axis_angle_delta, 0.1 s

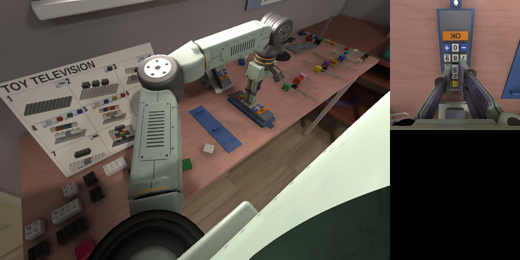R 507 -534 67, 0 0 -100, 1 100 0, 13. Base. Camera 218 -44 496, 51 -37 -78, -58 -81 0

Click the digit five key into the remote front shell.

position: 0.1 -0.1 -0.2; gripper: 0.7
base: 0.0 0.0 0.0
